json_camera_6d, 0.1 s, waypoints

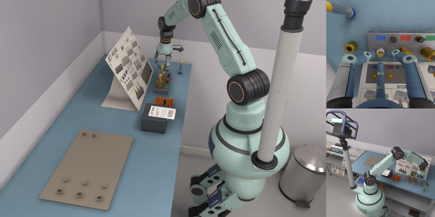R 3 -242 1541, -6 79 60, -61 45 -66, 29, tips 0 -23 147, 19 11 147, -19 11 147. Base. Camera 807, 6 -80 -60
{"arm": {"position": [0.003, -0.242, 1.541], "rotation": [0.792, 0.409, -0.454, -0.608, 0.449, -0.655], "gripper": 0.029, "thumb": [0.000, -0.023, 0.147], "index": [0.019, 0.011, 0.147], "middle": [-0.019, 0.011, 0.147]}, "base": [0.000, 0.000, 0.000]}

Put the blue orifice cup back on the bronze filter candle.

{"arm": {"position": [0.034, -0.265, 1.537], "rotation": [0.792, 0.408, -0.454, -0.608, 0.453, -0.652], "gripper": 0.036, "thumb": [0.000, -0.026, 0.146], "index": [0.022, 0.013, 0.147], "middle": [-0.023, 0.013, 0.147]}, "base": [0.000, 0.000, 0.000]}
